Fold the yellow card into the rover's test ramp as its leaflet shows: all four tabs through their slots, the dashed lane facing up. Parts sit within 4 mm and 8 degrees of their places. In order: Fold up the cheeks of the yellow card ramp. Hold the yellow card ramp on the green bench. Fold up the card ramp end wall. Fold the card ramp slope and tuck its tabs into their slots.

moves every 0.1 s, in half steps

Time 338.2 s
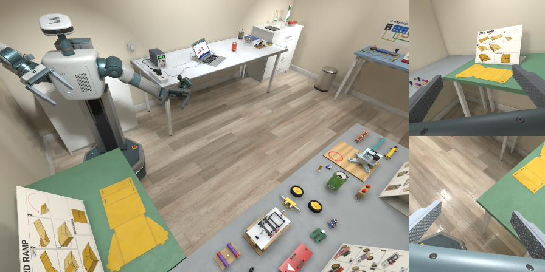C543 R313653485567573492477510403128e200555508 L453677504472507404404507528128e420723613

R496498502 L498498502
R498496502 L498494502
R498488502e502490500 L498488502e500490500
R498478502e502480498 L496476500e500480500
R496466500e502466498 L496464500e500466500
R496454500e502454498 L496452500e500454500
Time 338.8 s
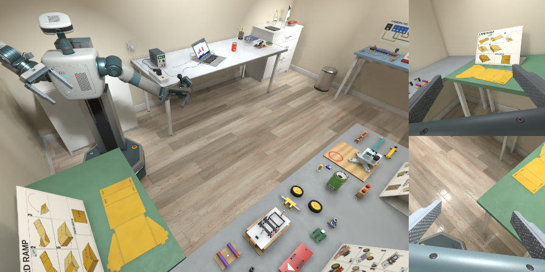C543 R313650485567574492477510403128e200552509 L453674504472507404404507528128e420720613

R496442500e498446500 L496440502e502444500
R496430502e494442505 L498430502e506438499
R498428502e494442505 L498428502e506436499
R498432502e496442502 L498432502e504438500
R498438502e500442500 L496436502e502440500
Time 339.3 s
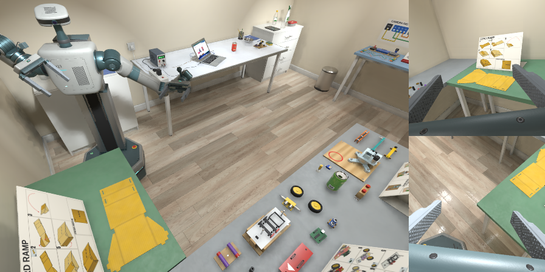C543 R313638485567574492477510403128e199542509 L453662504472507404404507528128e421709613

R498442500e502442498 L496442500e500444500
R496442500e502442498 L496440500e500444498
R496440502e500442498 L498438500e500442498
R496440502e502440498 L498438502e500442498
R496440502e502440498 L498438502e500440500
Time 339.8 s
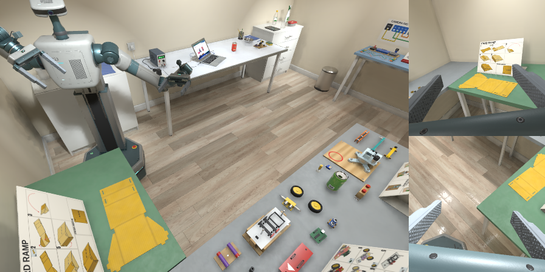C543 R313627485567574492477510403128e199531509 L453651504472507404404507528128e421698613

R496442502e504440498 L496440502e498442500
R498440502e502440498 L496438502e500440500
R498442502e504440498 L496440500e500442500
R498440502e502442500 L498440502e500442500
R496442500e502442500 L498442502e500444500
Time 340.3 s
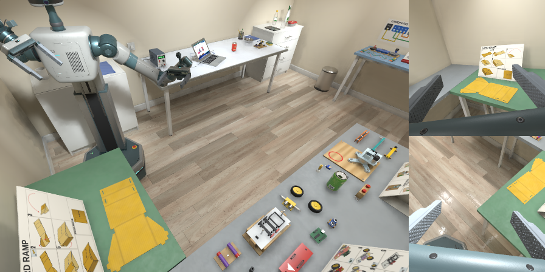C543 R313616485567574492477510403128e199519509 L453640504472507404404507528128e420687613

R496442500e502442500 L498442502e500444500
R496442500e502442498 L496440502e500442500
R496440502e500442498 L496438500e500442500
R496438502e500442498 L496438500e500440500
R496440502e502440498 L496438500e500442498
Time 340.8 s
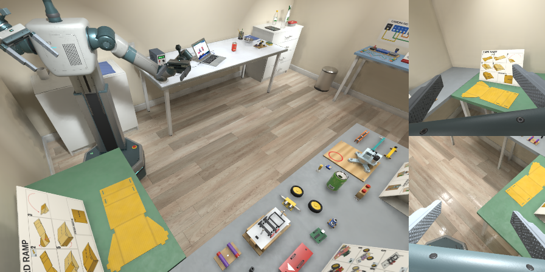C543 R313606485567574492477510403128e199509509 L453630504472507404404507528128e420676613

R496438502e502440500 L496438502e500440500
R498440502e504440498 L496440502e500442498
R498444502e506440497 L498442502e498444500
R498452502e509440493 L498450502e496448498
R496462502e509450493 L498460502e494456499
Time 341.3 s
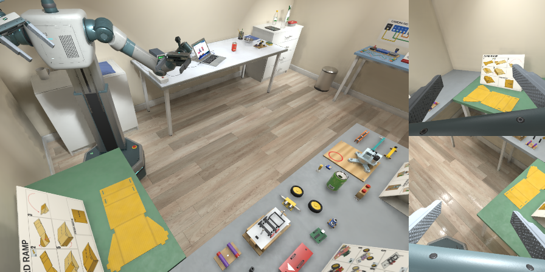C543 R313595485567574492477510403128e199497509 L453619504472507404404507528128e420664613

R496474502e507466495 L496474502e496472498
Le498486500
hold
hold
hold
